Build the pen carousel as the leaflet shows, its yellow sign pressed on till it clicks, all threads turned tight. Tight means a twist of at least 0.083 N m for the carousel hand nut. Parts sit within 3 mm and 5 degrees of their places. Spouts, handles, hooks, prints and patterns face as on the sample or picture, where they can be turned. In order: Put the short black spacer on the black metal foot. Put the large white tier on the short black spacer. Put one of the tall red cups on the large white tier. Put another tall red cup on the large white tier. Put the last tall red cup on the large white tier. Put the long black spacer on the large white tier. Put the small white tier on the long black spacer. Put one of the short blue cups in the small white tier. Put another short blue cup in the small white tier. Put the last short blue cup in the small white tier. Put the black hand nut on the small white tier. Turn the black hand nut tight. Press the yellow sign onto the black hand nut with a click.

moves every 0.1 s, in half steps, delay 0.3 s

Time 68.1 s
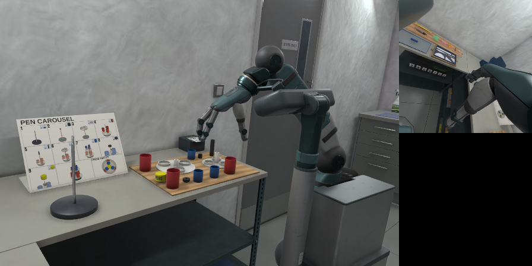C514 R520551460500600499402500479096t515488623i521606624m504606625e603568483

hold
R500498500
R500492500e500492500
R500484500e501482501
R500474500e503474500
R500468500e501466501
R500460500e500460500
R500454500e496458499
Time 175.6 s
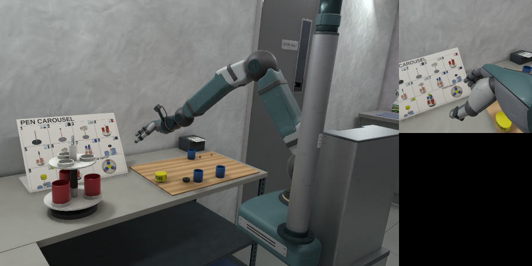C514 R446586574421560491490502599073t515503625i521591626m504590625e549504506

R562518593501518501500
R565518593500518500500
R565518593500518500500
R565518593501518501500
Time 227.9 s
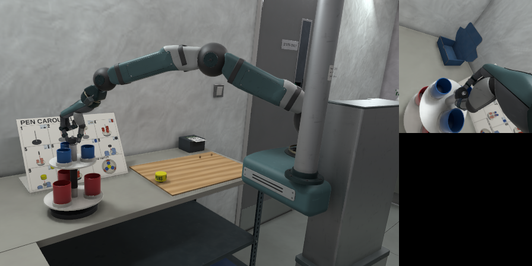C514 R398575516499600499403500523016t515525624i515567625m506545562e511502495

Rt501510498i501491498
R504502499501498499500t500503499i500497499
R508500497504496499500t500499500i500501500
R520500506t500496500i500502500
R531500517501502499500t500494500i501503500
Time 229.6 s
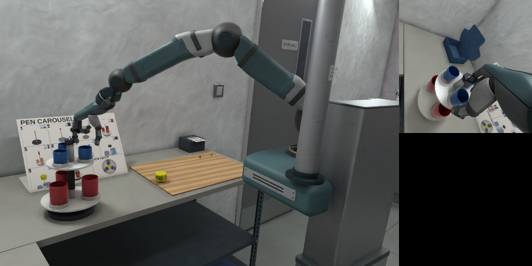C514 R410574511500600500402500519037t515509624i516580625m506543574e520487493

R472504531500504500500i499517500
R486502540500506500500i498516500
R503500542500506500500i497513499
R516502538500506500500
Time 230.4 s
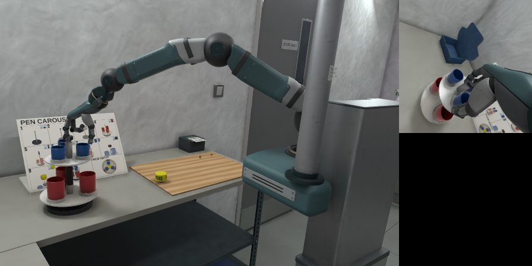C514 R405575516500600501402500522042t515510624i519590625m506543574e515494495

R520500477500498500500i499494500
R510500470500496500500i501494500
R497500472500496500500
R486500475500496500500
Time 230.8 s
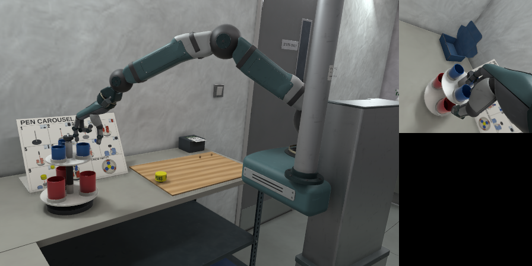C514 R411575517500600500403500523043t515509624i513590625m506543574e519489495

R475502480500496500500
R469500489
R469500503
R472498514
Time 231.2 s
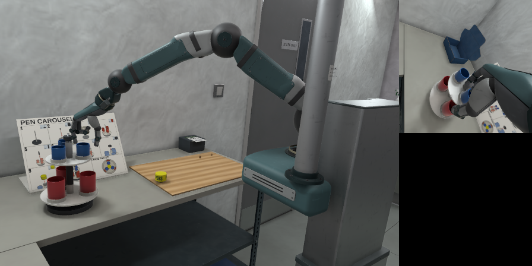C514 R410575510500600500402500519040t515509624i514585625m506543574e519488493

R480500525500504500500
R489500528
R496500518500502500500
R501500507
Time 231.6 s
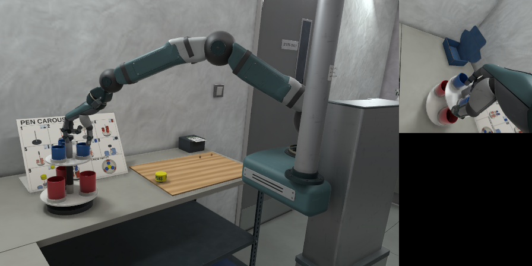C514 R404575512500600500402500519040t515509624i514585625m506543574e515494493

hold
hold
R500482500
R499464501
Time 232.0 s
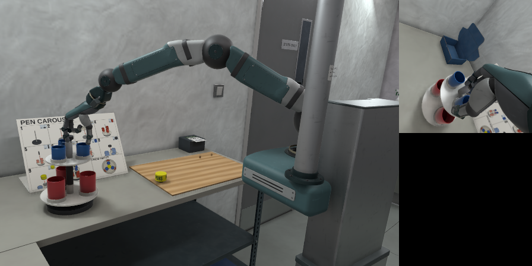C514 R403575515500600500402500521040t515509624i514585625m506543574e514496494

R493448507500502500500
R484446516
R467466527500504500500
R455492534500504500500
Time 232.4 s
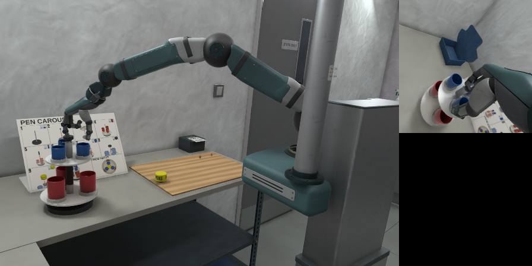C514 R402570515500600500402500521040t515509624i514585625m506543574e515495494

R455502534500504500500
R465500527
R483496514
hold
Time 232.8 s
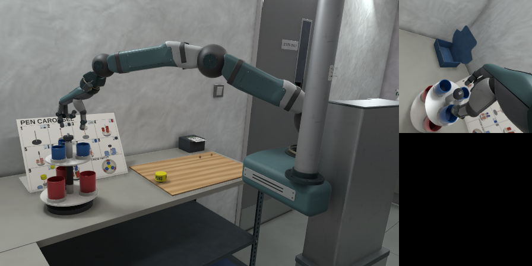C514 R395564521500600500403500523040t515509624i514585625m506543574e511503497

hold
hold
R500516500t500505500i500494500
R501534499t501504500i501495500
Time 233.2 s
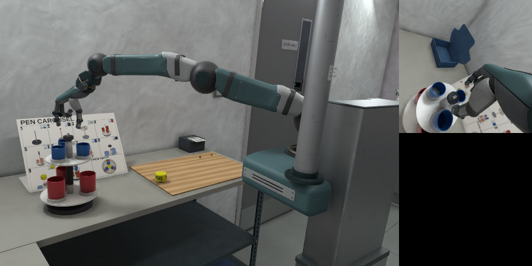C514 R392564523500600500403500524040t515509624i514585625m506543574e507515499

R501540499t500504500
R500534500t501503500i501496500
R500530500t500507500i500491500m500500497
R500526500t500502500i500497500m500500499
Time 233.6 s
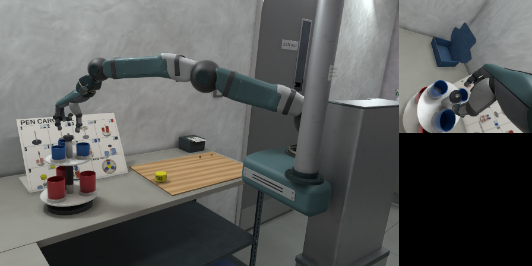C514 R392569523500600500403500524034t515513624i515580625m506543574e507515499

R500516500t500498500i500503500m500500501
hold
hold
hold
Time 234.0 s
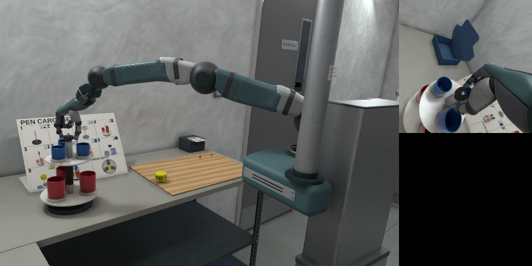C514 R392575523500600500403500524027t515517624i515575625m506543573e507516499

Rt500505500i500495500
Ri500496500
Rt500505500i500495500
Rt500504500i500496500
Rt500504500i500496500
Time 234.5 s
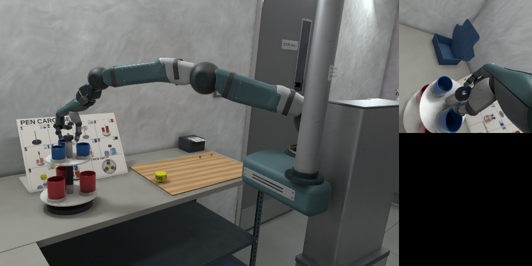C514 R392575523500600500403500524029t515516624i515577625m506543574e506516499

Ri500496500
Rt500503500i500496500
Rt500504500i500496500
Ri500499500
Rt500499500
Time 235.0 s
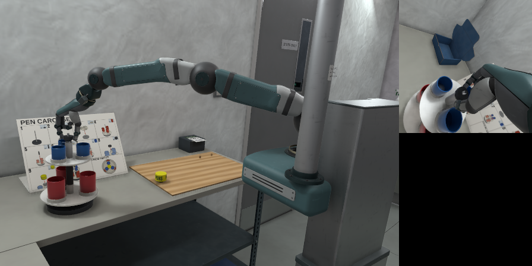C514 R392575523500600500403500524020t515522624i516571625m506543574e506516499

Rt500504499i500495499m500500499
Rt501509498i501490498m500500497
Rt500513497i501487497
Rm500500497
Rt501512497m500500497
Rm500500497
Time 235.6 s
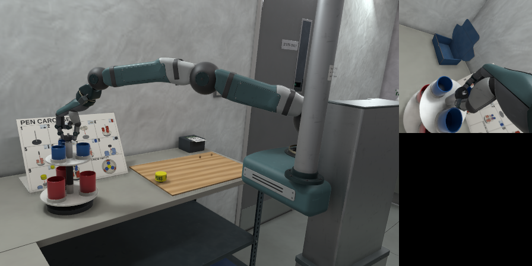C514 R392575523500600500403500524016t515525624i516568625m506543572e506516499

Ri502488497m500500497
Rm500500497
hold
Rm500500497
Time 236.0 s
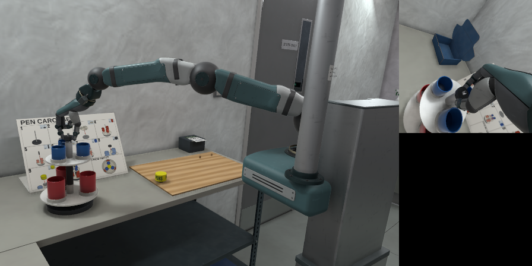C514 R392575523500600500403500524015t515526624i515568625m506544569e506516499

hold
hold
Rm500501498
hold
hold
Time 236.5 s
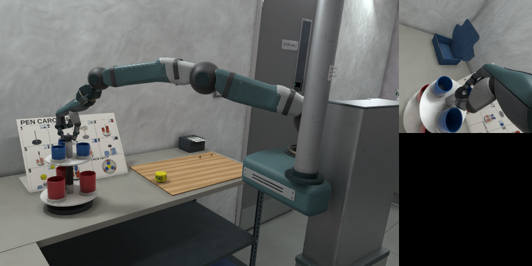C514 R392575523500600500403500524015t516526624i516568625m506544565e506516499

hold
Rt501507498i501493498m500500501
Rt500496500i500504500m500500503
Rt498495500i502505500
Rt492498500i508503500m500500503
Rt485503500i514497500
Rt483508500i515492500m500500502
Rt489509500i510491500
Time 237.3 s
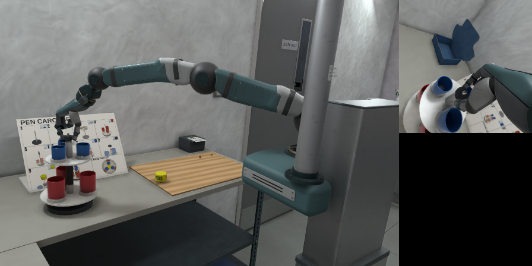C514 R392575523500600500403500524020t515523624i516571625m506544565e506516499

Rt498510500i502491499m500500502
Rt507513499i495488497
Rt511514498i492486496
Rt512508499i493490497
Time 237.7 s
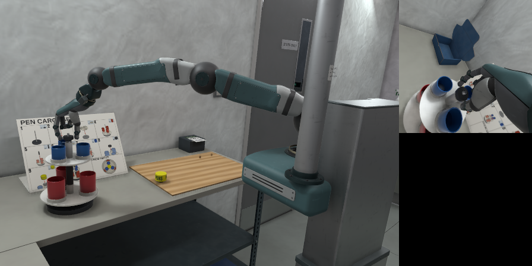C514 R392575523500600500403500524012t498528624i533565625m506544568e506516499

Rt512507499i493491497
Rt512508499i492491497
Rt512509498i492491496m500500501
Rt513510497i492491496
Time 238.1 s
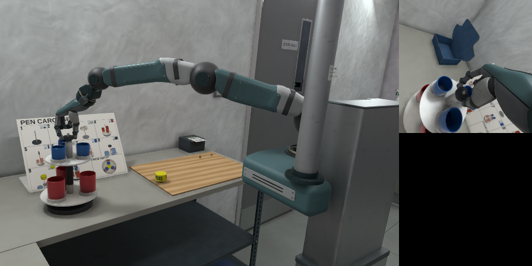C514 R392575523500600500403500524004t500533624i531560625m506544569e506516499

Rt514511496i493490496
Rt513513496i493489496
Rt511514496i494487496
Rt509515495
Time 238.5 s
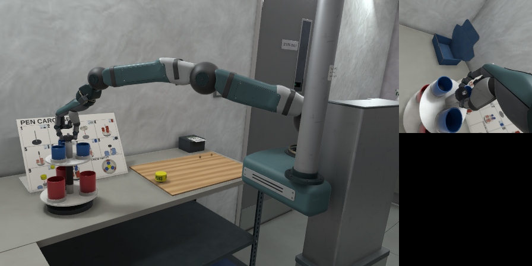C514 R392575523500600500403500524011t506528624i525565625m506544570e506516499

Rt503499499i497502500
Rt502496499i499505500
Rt500495500
Rt495497500i505503500
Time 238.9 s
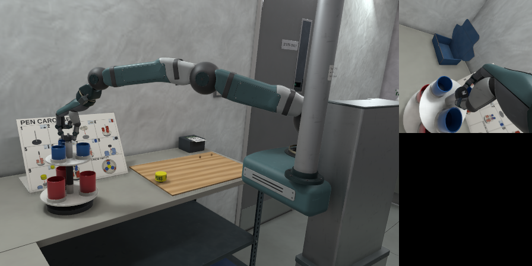C514 R392575523500600500403500524015t516526624i515567625m506544570e506516499

Rt487501500i513499500
Rt482506500i517494500
Rt484509500i515492500
Rt493510500i506491499
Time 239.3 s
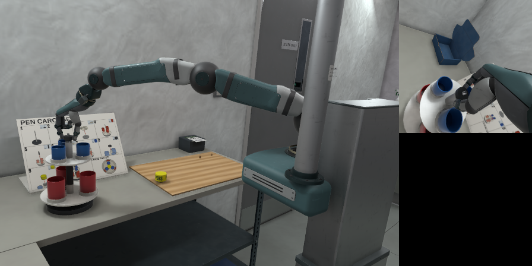C514 R392575523500600500403500524022t516522624i516572625m506544570e506516499

Rt503512499i497489498
Rt510514499i492486497
Rt512509499
Rt512508499i493491497
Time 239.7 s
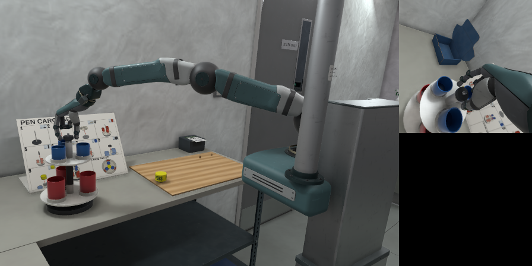C514 R392575523500600500403500524010t497529624i534564625m506544570e506516499

Rt512508499i493491496
Rt513508498i492491496
Rt513509497i492491496
Rt514510497i492490496
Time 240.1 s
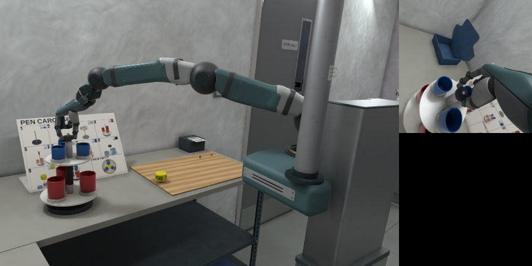C514 R392575523500600500403500524005t501532624i531561625m506544570e506516499

Rt514512496i492489496
Rt513514496i494488496
Ri496486496
Rt505500500i496501500
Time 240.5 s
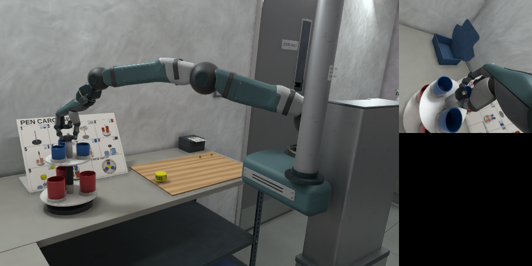C514 R392575523500600500403500524013t507527624i524565625m506544570e506516499

Rt503498499i497503500
Rt502496499i498505499
Rt498497499i502503499
Rt490499500i509501500
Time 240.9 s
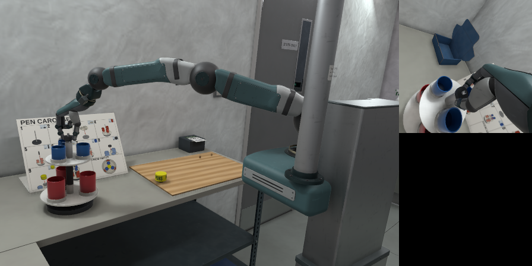C514 R392575523500600500403500524017t516525625i516568626m506544570e506516499

Rt483504500i516496500
Rt482508500i517492500
Rt489510500i510491500
Rt500511500i501489499
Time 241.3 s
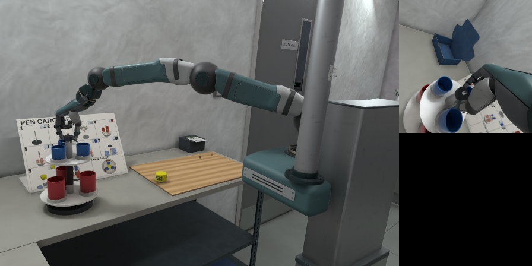C514 R392575523500600500403500524022t514521624i518572625m506544570e506516499

Rt509514499i494487497
Rt511514498i492486496
Rt512509499i492490497
R500500500t512508499
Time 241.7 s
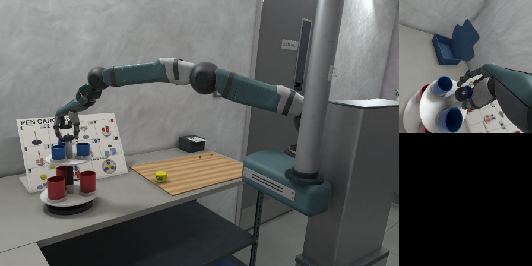C514 R392575523500600500403500524007t497531624i533562625m506544570e506516499

Rt513508498i492490496
Rt514509498i492490496
Rt515510497i492490496
Rt515512496i492489495
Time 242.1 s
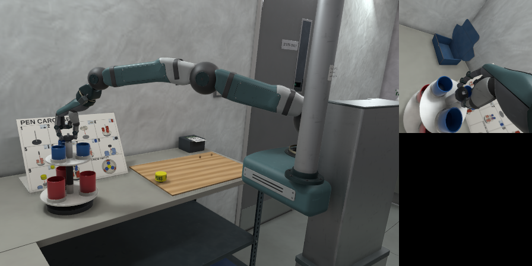C514 R392575523500600500403500524007t500531624i530562625m506544570e506516499

Rt514514496i493487496
Rt511515496i494486496
hold
Rt502499499i497502499
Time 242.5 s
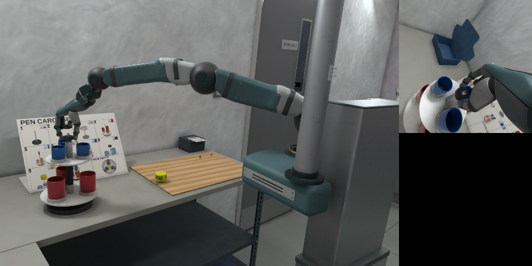C514 R392575523500600500403500524015t509526624i523567626m506544570e506516499

Rt501496500i499505500
Rt499496500
Rt493498500i506502500
Rt485502500i513498500
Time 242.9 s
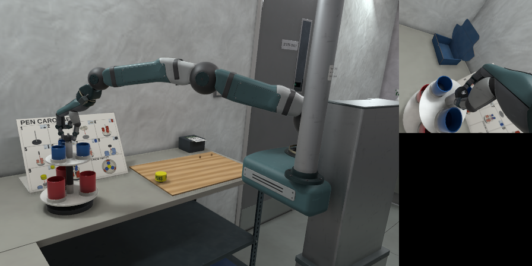C514 R392575523500600500403500524016t517525624i515568625m506544570e506516499

Rt482507500i518493500
Rt486509500i513491500
Rt496510499i505490499
Rt505512499i496488498
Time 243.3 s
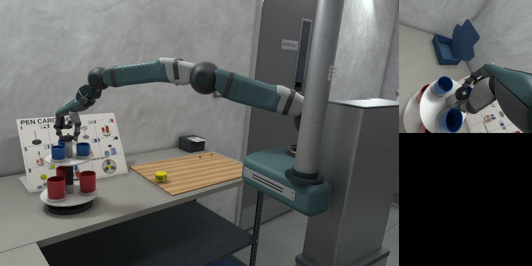C514 R392575523500600500403500524021t510522624i521572625m506544570e506516499

Rt510514498i492486496
Rt512508499i493490497
Ri493491497
Rt512508499
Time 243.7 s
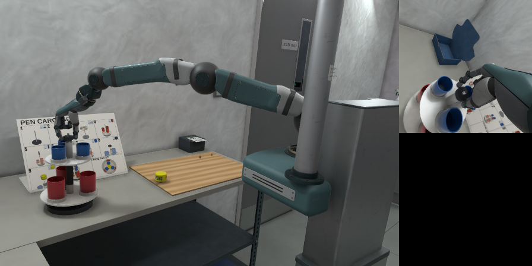C514 R392575523500600500403500524005t499533624i532560625m506544570e506516499

Rt512509498i492491496
Rt513510497i492491496
Rt514511496i492490495
Rt513512496i493489496
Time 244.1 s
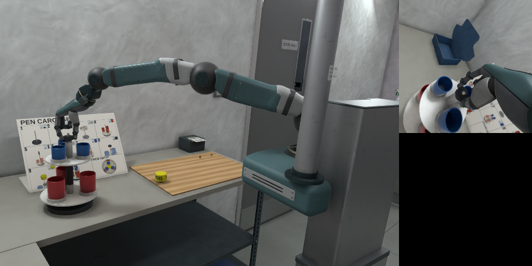C514 R392575523500600500403500524007t502531624i530561625m506544570e506516499

Rt512514496i494488496
Ri496487496
Rt504499499i496502500
Rt502496499i498504500
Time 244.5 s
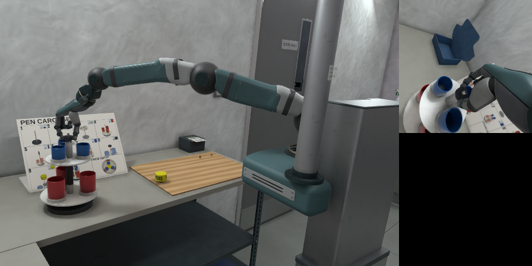C514 R392575523500600500403500524014t511527624i521566625m506544570e506516499

Rt501495499i499505500
Rt496497500i503503500
Rt488500500i510500500
Rt482505500i516495500
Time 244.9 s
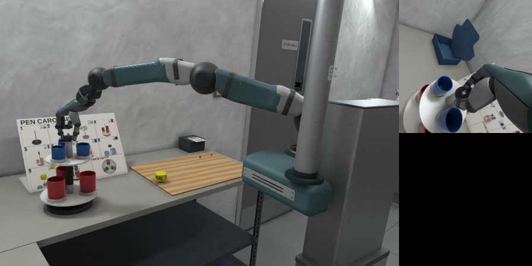C514 R392575523500600500403500524018t517524624i515569625m506544570e506516499

Rt483509500i516492500
Rt491510500i508491499
Rt502512499i499489498
Rt510514499i493487497
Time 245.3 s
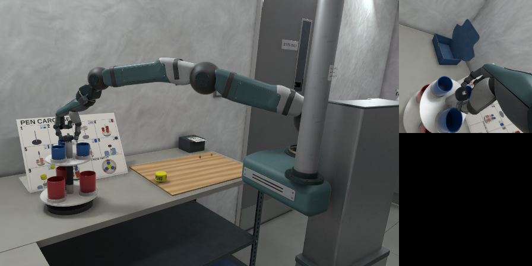C514 R392575523500600500403500524020t506523624i525571625m506544570e506516499

Rt511513499i493487497
Rt512508500i494490497
Rt512507499i493491497
Rt513507498i492491496
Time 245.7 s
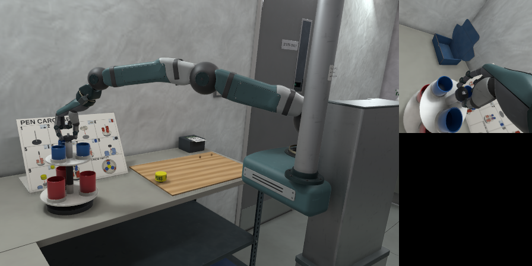C514 R392575523500600500403500524004t499533624i532560625m506544570e506516499

Rt514509497i491491495
Rt514510496i491490495
Rt514512496i492489496
Rt513513496i493488496
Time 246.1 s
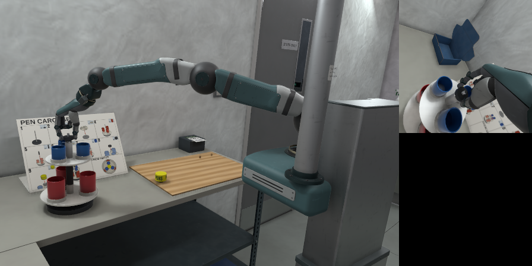C514 R392575523500600500403500524008t502531624i529562625m506544570e506516499

Rt511515496
Rt509516495i498486496
Rt504498499i498502500
Rt502496499i498505500
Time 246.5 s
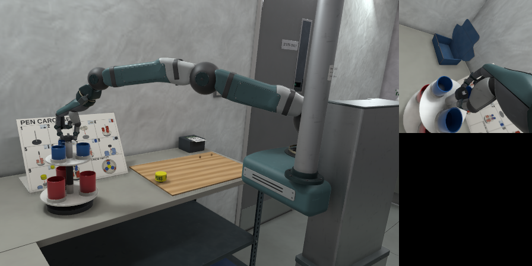C514 R392575523500600500403500524015t511526624i519567625m506544570e506516499

Rt499496500i501504500
Rt492499500i508502500
Rt484503500i515497500
Rt481508500i517493500
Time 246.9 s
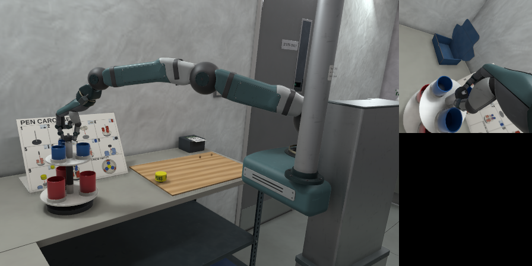C514 R392575523500600500403500524019t517523624i515570625m506544570e506516499

Rt487509500i511491500
Rt498511500i503490499
Rt507513499i495487497
Rt511514498i492486496
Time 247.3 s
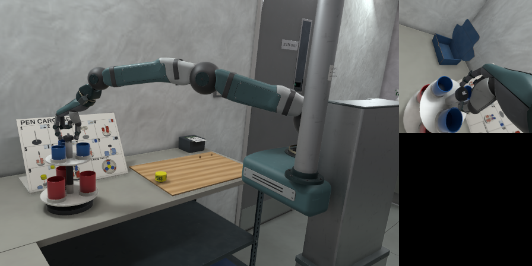C514 R392575523500600500403500524018t502524624i529569625m506544570e506516499

R500500500t512509500i492490497
Rt512508499
Rt513509498i492491496
Rt513510497i492490496
